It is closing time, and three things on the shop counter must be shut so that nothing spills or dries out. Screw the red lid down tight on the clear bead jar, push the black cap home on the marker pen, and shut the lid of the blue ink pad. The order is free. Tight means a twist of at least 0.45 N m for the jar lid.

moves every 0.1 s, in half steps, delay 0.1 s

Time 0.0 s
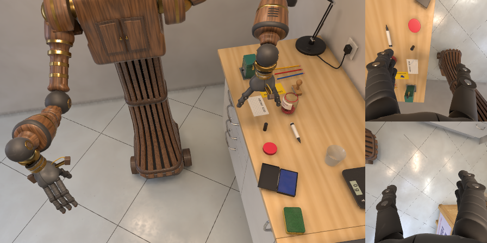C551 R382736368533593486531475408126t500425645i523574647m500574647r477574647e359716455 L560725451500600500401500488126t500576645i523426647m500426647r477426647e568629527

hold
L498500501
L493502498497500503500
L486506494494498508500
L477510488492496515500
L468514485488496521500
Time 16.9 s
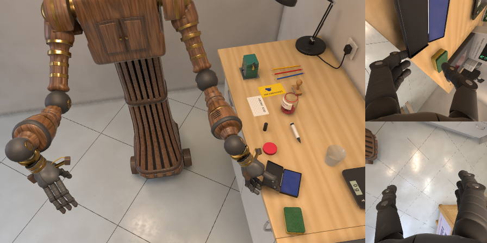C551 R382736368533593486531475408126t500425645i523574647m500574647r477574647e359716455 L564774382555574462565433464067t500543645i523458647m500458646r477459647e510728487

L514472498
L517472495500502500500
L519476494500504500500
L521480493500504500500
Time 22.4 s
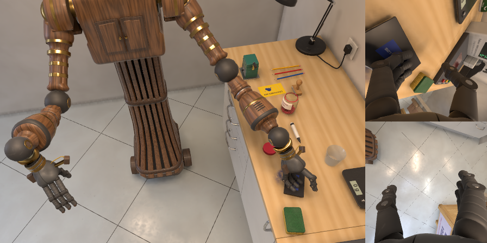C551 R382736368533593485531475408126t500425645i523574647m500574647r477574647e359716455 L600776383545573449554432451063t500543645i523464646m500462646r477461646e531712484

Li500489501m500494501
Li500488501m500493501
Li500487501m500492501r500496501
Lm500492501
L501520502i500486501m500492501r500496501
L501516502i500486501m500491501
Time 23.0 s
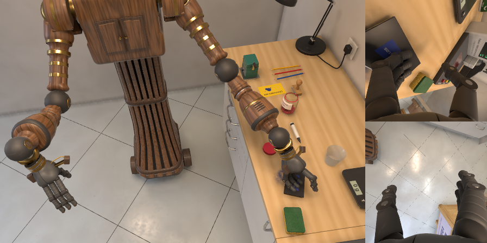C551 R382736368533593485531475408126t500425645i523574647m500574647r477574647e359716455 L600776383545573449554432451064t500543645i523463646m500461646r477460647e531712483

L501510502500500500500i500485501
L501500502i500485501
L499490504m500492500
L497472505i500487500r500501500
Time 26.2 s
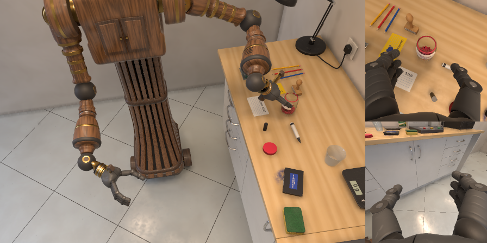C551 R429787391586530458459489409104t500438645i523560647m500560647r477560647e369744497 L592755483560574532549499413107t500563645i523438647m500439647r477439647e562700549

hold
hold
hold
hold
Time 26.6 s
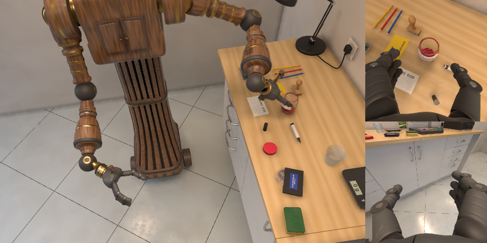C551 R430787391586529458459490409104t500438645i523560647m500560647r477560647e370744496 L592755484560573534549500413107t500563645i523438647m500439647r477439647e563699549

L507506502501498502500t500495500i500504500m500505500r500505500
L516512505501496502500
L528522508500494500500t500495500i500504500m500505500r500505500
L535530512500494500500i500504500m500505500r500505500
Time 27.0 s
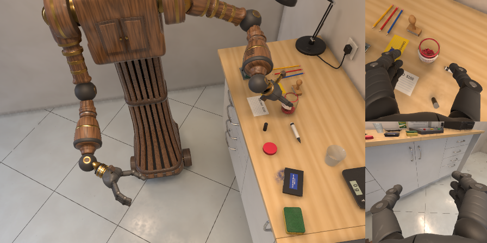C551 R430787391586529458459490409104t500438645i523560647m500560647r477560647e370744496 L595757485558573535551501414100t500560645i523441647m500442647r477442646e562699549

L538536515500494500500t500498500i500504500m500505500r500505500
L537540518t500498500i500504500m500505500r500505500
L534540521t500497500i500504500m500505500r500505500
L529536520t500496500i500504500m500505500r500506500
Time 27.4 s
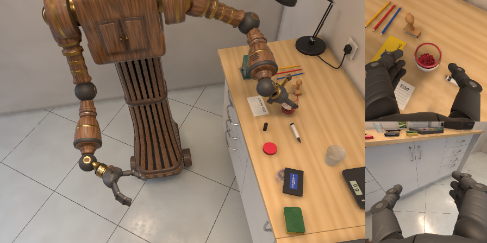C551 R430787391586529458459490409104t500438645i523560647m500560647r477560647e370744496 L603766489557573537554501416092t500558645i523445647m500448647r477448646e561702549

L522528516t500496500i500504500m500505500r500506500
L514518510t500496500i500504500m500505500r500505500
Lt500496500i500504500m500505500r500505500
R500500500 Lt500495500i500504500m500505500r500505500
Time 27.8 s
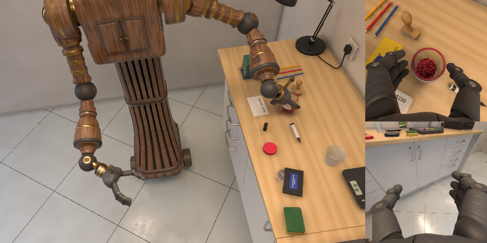C551 R430787391586529458459490409104t500438645i523560647m500560647r477560647e370744496 L608771492557573537554501416082t500554645i523450647m500454646r477454646e560704551

L500500500t500495500i500505500m500505500r500505500
Lt500495500i500505500m500505500r500505500
Lt500495500i500505500m500505500r500505500
Lt500495500i500505500m500505500r500505500
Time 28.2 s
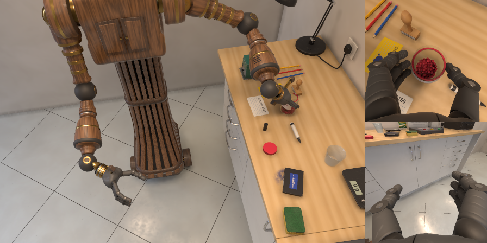C551 R430787391586529458459490409104t500438645i523560647m500560647r477560647e370744496 L608772492557573537554501416072t500549645i523455647m500459646r477460646e560704551

Lt500496500i500505500m500505500r500505500
Lt500500501i500505500m500505500r500505500
Li500505500m500499500r500505500
Li500505500m500499500r500505500
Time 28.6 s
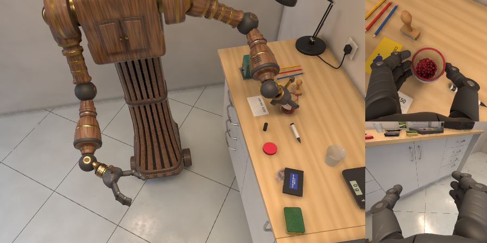C551 R430787391586529458459490409104t500438645i523560647m500560647r477560647e370744496 L608772492557573537554501416067t500547645i523461647m500463647r477465646e560704551

Li500505500r500499500
Li500505500r500499500
Li500505500
Li500505500
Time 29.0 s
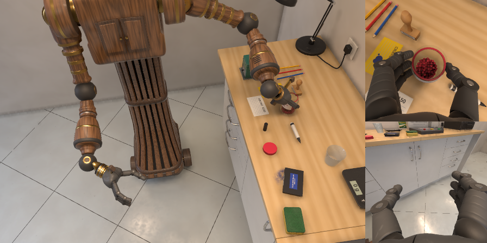C551 R430787391586529458459490409104t500438645i523560647m500560647r477560647e370744496 L608772492557573537554500416069t500548646i523466647m500462647r477465647e560704551

Lt500500499i500505500
Li500505500
L500496500t500496500i500502500m500502500r500502500
L500486500t500488499i500504498m500506499r500506499
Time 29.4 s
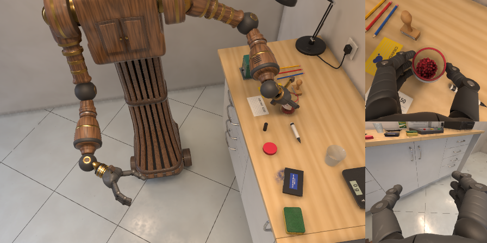C551 R430787391586529458459490409104t500438645i523560647m500560647r477560647e370744496 L608771492557573537554500416069t500548645i523470647m500462647r477465647e560704551

L497474497t500481499i500507498m500509499r500509499
L486460490t500482498i500508498m500509499
L472450484498498501500t500481498i500511498m500511499r500510498
L457452472492494501500r500511498
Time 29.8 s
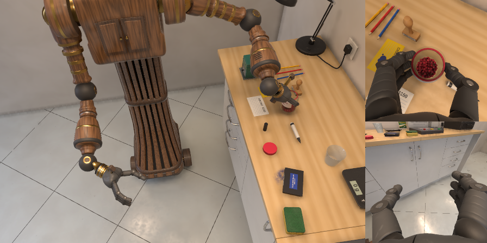C551 R430787391586529458459490409104t500438645i523560647m500560647r477560647e370744496 L606765490557573537554500416064t500545645i523470646m500463646r477467647e562699550

L449460464488490502500
L448472462482480504500
L451484463475472506500
L456490468471464507500
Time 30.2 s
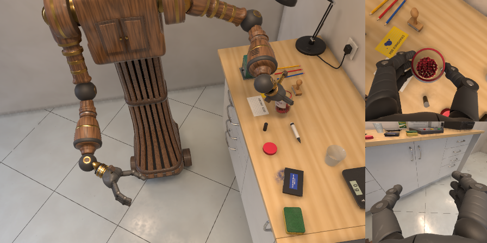C551 R430787391586529458459490409104t500438645i523560647m500560647r477560647e370744496 L595758482551579534564492423064t500545645i523471646m500463647r477467646e563699548

L462490472469458508500
L465490475470456510500
L465490475470456512500
L464490474472454511500
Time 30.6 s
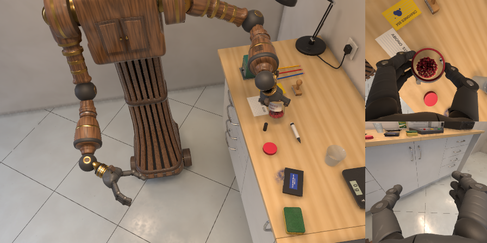C551 R430787391586529458459490409104t500438645i523560647m500560647r477560647e370744496 L586756476536589529585482450064t500545645i523471646m500463647r477467646e564697545

L462492474474454510500
L464492474476454512500
L465490475477452514500
L465490475480450515500
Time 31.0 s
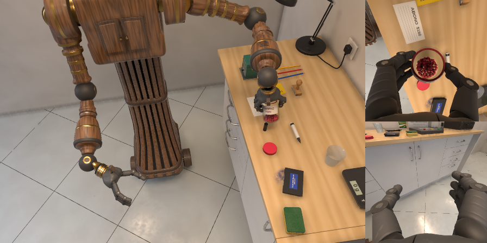C551 R430787391586529458459490409104t500438645i523560647m500560647r477560647e370744496 L577754470519596521598483487064t500545645i523471646m500463647r477467646e566693543

L465492475482450516500
L464492474485452518500
L464492474487452519500
L464494474489450518500
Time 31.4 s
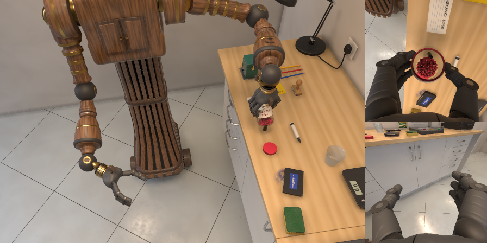C551 R430787391586529458459490409104t500438645i523560647m500560647r477560647e370744496 L569753464501599512597496525064t500545645i523471646m500463647r477467646e567690543

L465498475490450520500
L465500475492450521500
L465502475495450523500
L464502474495452525500
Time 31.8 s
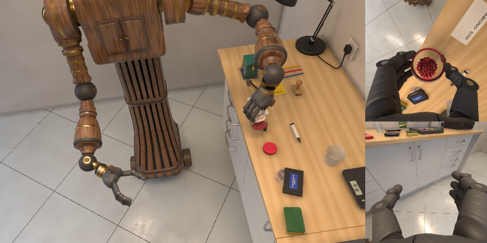C551 R430787391586529458459490409104t500438645i523560647m500560647r477560647e370744496 L561753458483598502579513560064t500545645i523471646m500463647r477467646e568690542

L464504474497452524500
L462504474502452525500
L463504476504454526500
L464504474505454528500
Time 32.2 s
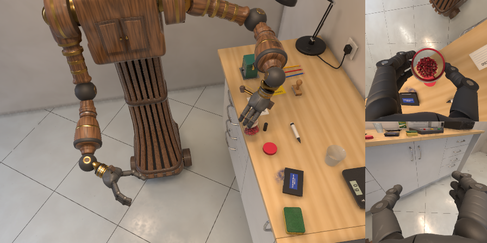C551 R430787391586529458459490409104t500438645i523560647m500560647r477560647e370744496 L552754452465594492548525584064t500545645i523471646m500463647r477467646e566694542

L464504474505454530500
L465504475508456531500
L465504475512458532500
L462504474512458532500
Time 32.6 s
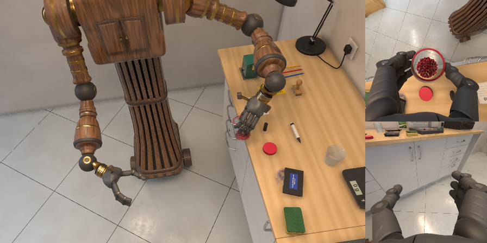C551 R430787391586529458459490409104t500438645i523560647m500560647r477560647e370744496 L544754446449584483511526596064t500545645i523471646m500463647r477467646e563700541

L462506474512460532500
L463506476515462535500
L464504474518462536500
L464504474520464536500
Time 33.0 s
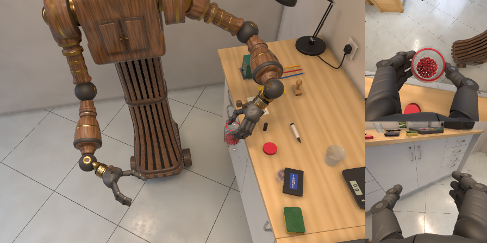C551 R430787391586529458459490409104t500438645i523560647m500560647r477560647e370744496 L535756440435572474476513596064t500545645i523471647m500463647r477467646e559708539

L462506472520468536500
L454506468516474531500
L444506463514478525500
L430508453510484518500
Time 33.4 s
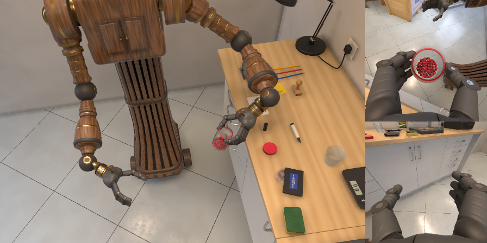C551 R430787391586529458459490409104t500438645i523560647m500560647r477560647e370744496 L526757433426558467454491588064t500545645i523471647m500463647r477467646e552717536

L419510444506492511500
L413514437502496506500
L410520434
L408526435
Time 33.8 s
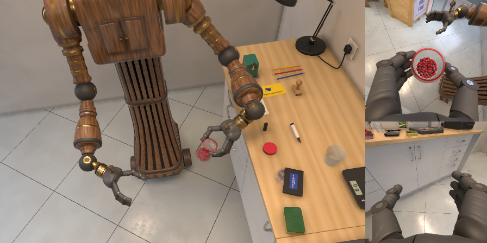C551 R430787391586529458459490409104t500438645i523560647m500560647r477560647e370744496 L508760420423554465450483585064t500545645i523471647m500463647r477467646e537729526

L408530435
L409532437
L410534436
L410536436
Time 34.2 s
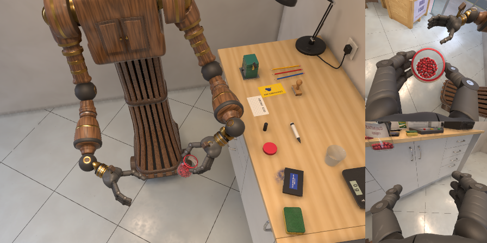C551 R430787391586529458459490409104t500438645i523560647m500560647r477560647e370744496 L487767405423554465450483585064t500545645i523471647m500463647r477467646e517737511

L410536436
L410536436
L413538437
L422536447
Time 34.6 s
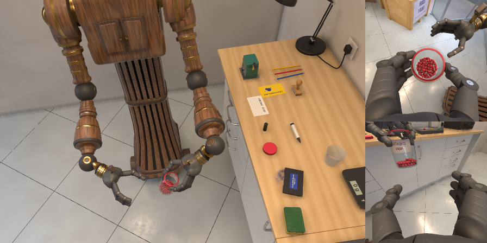C551 R430787391586529458459490409104t500438645i523560647m500560647r477560647e370744496 L467776391423553465450483585064t500545645i523471647m500463647r477467646e499737497

L436532457
L457522470
L473514481
L489506491
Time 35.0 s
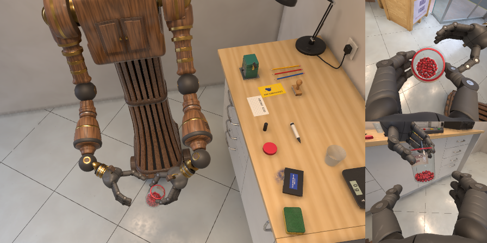C551 R430787391586529458459490409105t500438645i523560647m500560647r477560647e370744496 L455782382423554465450483585064t500545645i523471647m500463647r477467646e490732486

L497500499
hold
hold
hold
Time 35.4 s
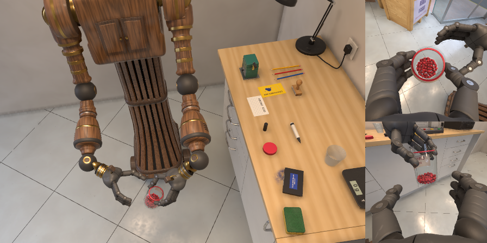C551 R430787391586529458459490409105t500438645i523560647m500560647r477560647e370744496 L454783381423554465450483585064t500545645i523471647m500463647r477467646e489731485

hold
hold
R506500498t500506500i500495500m500495500r500495500
R515504493
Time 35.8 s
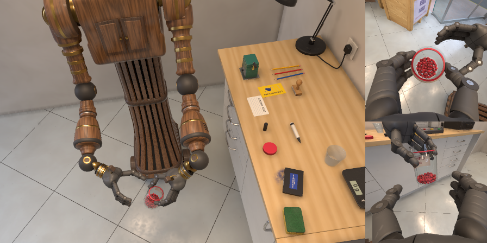C551 R430787391586529458459490409104t500438645i523560647m500560647r477560647e370744496 L454783381423554465450483585064t500545645i523471647m500463647r477467646e489731485

R527508487499500503500i500495500m500495500r500495500
R539512483i500495500m500495500r500495500
R544512480499500504500i500495500m500495500r500495500
R548514479t500502500i500495500m500495500r500495500
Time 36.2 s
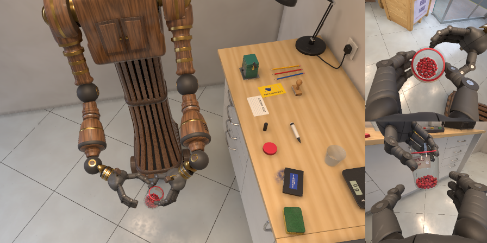C551 R437789388586530458459489409093t500443645i523554647m500554647r477554647e374742492 L454783381423554465449483585064t500545645i523471647m500463647r477467646e489731485

R545514477499500504500t500503500i500495500m500495500r500495500
R540512481t500504500i500495500m500495500r500495500
R529508485501502504500t500504500i500495500m500495500r500495500
R518504492t500504500i500495500m500495500r500495500
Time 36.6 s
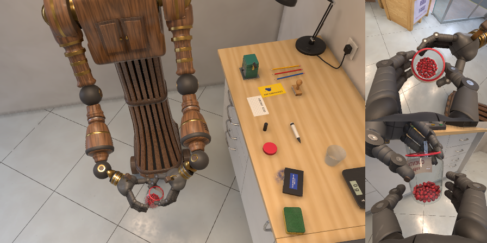C551 R446793383585532458460487409084t500446645i523548646m500548646r477548646e380738484 L454783381423554465449483585064t500545645i523471647m500463647r477467646e489731485

R508502498t500504500i500495500m500495500r500495500
Rt500505500i500495500m500495500r500495500
Rt500505500i500495500m500495500r500495500
Rt500505500i500495500m500495500r500495500
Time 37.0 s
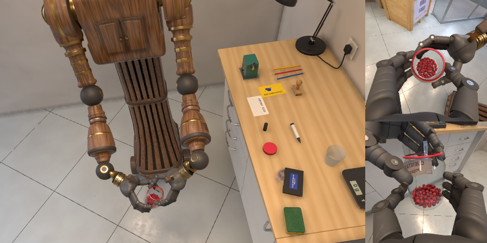C551 R448793382584533457459487410074t500450645i523542646m500542646r477542646e382737482 L454783381423554465450483585064t500545645i523471647m500463647r477467646e489731485

Rt500505500i500495500m500495500r500495500
Rt500504500i500500501m500500501r500495500
Rt500504500i500501500m500501500r500501500
Rt500505500 L500498500500500500500
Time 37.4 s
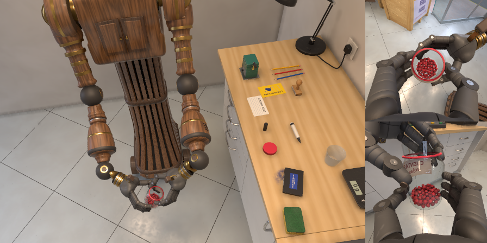C551 R448793382584533457459488410068t500455645i523541647m500540647r477539647e382737482 L454783382423554465450483585064t500545645i523471647m500463647r477467646e489731485

Rt500506500i500497500m500497500r500496500
Rt500518498i500488499m500488499r500487499
Rt500530493i500481497m500481497r500480497
Rt500534491i500480497m500480497r500479496
Rt500536490i500479496m500479496r500478496
Rr500478496
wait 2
Lt500491499i500505499m500506499r500505499
Lt500501500i500501500m500501500r500501500
L503496501t500501500i500498500m500498500r500498500
Lt500502500i500497500m500497500r500497500
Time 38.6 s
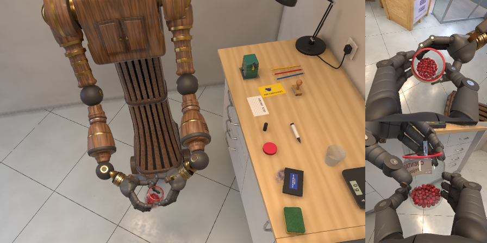C551 R448793382584533457459488410062t500458645i523539647m500539647r477538647e382737482 L454783381423554465450483585066t500546645i523471647m500463647r477467646e489731485

L503496501t500503500i500496500m500496500r500496500
L505496503t500507500i500488500m500491500r500488500
Lt500517500i500476500m500484500r500480500
L503498503t500515500i500476500m500484500r500480500
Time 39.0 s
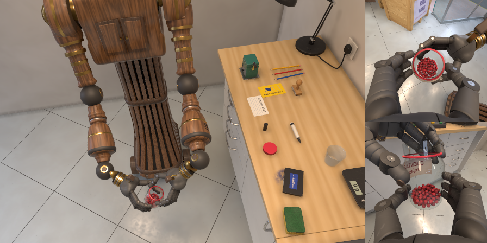C551 R448793382584533457459488410062t500458645i523539647m500539647r477538647e382737482 L455782382423554465449483585074t500550645i523466647m500458647r477462647e489731485

L511492507t500508500
L520484510t500500499
L530476514t500498500
L538472519t500498500m500499500
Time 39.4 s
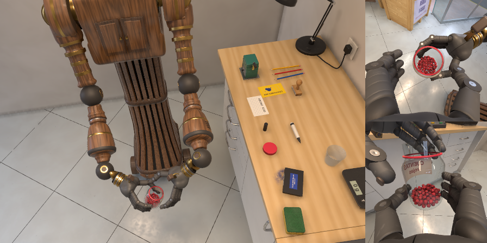C551 R447793382584533457459488410062t500458645i523539647m500539647r477538647e382737482 L457780383423554465450483585101t500562645i523443647m500443647r477443647e491732487

L543470522
L542470520
L532476515
L519484508
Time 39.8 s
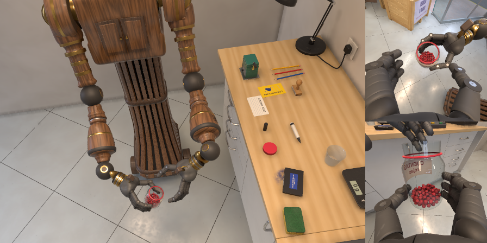C551 R448793382584533457459488410062t500458645i523539647m500539647r477538647e382737482 L466774387424554465449483585100t500560645i523442647m500442647r477442647e497735492

L508494504
L501498502
hold
hold
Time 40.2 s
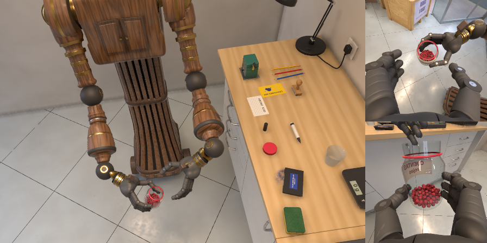C551 R448793382584533457459488410062t500458645i523539647m500539647r477538647e382737482 L469772388423554465450483585100t500560645i523442647m500442647r477442647e498735493

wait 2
L512498505501498497500t500498500r500501500
L525496513503496497500t500492501i500503501m500503501r500504501
L545494523505492496500t500497500i500501500m500501500r500501500
L566490529506486494500t500491500i500504500m500504500r500504500
L586488538509482489500t500486500i500507500m500507500r500507500
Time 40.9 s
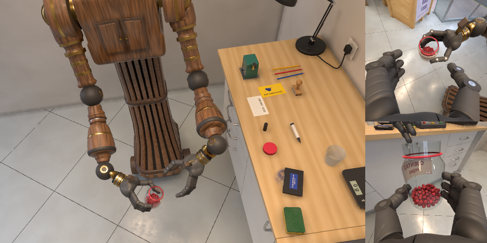C551 R447793382584533457459488410062t500458645i523539647m500539647r477538647e382737482 L474772391426557464446482582094t500556645i523443647m500444647r477444647e502736496

L596488545511478488500t500503500i500500499m500499500r500499500
L601488548513476488500
L601486546512474486500
L601486546514470485500i500498500
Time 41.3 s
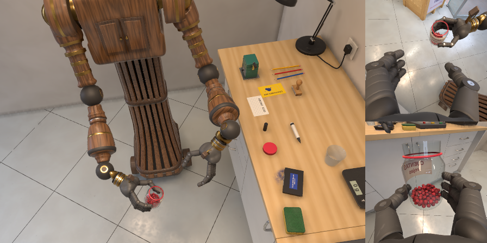C551 R448793382584533457459488410062t500458645i523539647m500539647r477538647e382737482 L495769400438566458432481571090t500553646i523446647m500445647r477446647e515737509

L601488546519468486500m500500499
L601486546520468485500
L601486546523466486500
L601488546525464486500
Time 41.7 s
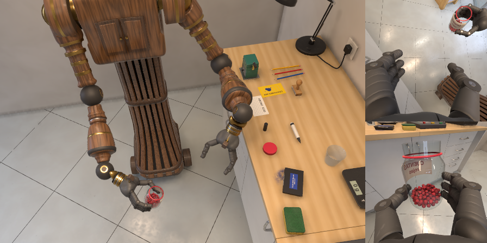C551 R448793382584533457459488410062t500458645i523539647m500539647r477538647e382737482 L518767410457578454415482550095t500557645i523444647m500445647r477444647e530733520

L602488543525464488500
L600488544528462489500
L602488543530460488500
L601486541530460488500
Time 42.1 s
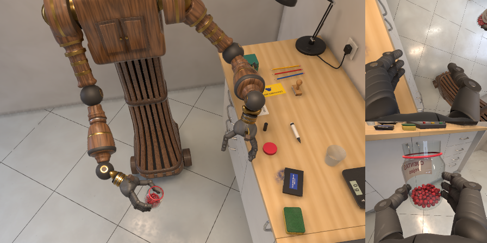C551 R448793382584533457459488410062t500458645i523539647m500539647r477538647e382737482 L541764420477589462404484521095t500557645i523444647m500444646r477444647e544724526

L601486541532462490500
L599492542533462492500
L592498540531462492500
L577516532529464493500
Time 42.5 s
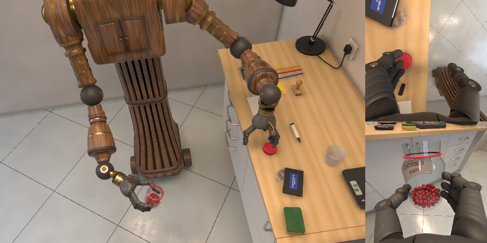C551 R448793382584533457459488410062t500458645i523539647m500539647r477538647e382737482 L564762429492598480401490488095t500557645i523444647m500444646r477444647e551716524

L560536523525470494500
L534554514518478496500
L515560508511486496500
L505548503
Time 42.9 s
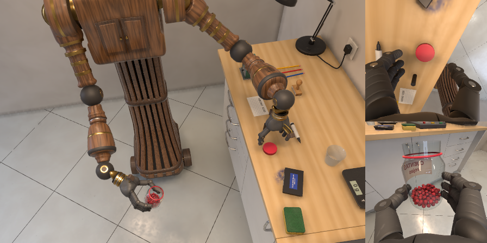C551 R448793382584533457459488410062t500458645i523539647m500539647r477538647e382737482 L578769435498600497407498464095t500557645i523444647m500444646r477444647e549717517

L501532502501498497500
L500516500
hold
hold
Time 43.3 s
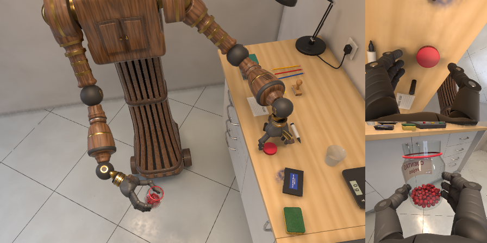C551 R448793382584533457459488410062t500458645i523539647m500539647r477538647e382737482 L579777436500600500408500461095t500557645i523444647m500444646r477444647e546719515

L498498501
Lt500496499i500504500m500505500r500503499
L501504502t500489499i500511500m500506500r500511499
L501510502t500490500m500506500r500510500
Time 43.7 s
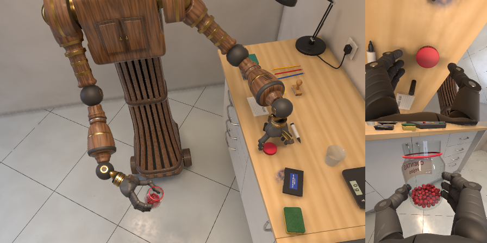C551 R448793382584533457459488410062t500458645i523539647m500539647r477538647e382737482 L578777436500600500408500461094t500557645i523444647m500445646r477445647e546719515

L498516501i500505500m500506500r500506500
L497522499t500501500i500503500m500505500r500503500
L498526501t500502500
L498524501t500499500
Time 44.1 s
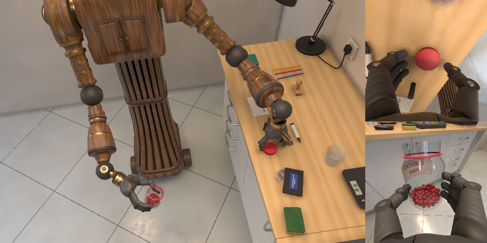C551 R448793382584533457459488410062t500458645i523539647m500539647r477538647e382737482 L578781436500600500408500461078t500548645i523453647m500453646r477454646e544720515

L500518500t500501500
L500510500t500495500i500503500m500504500r500503500
L500504500t500497500i500501500m500501500r500500501
Lt500495500i500502500m500503500r500502500
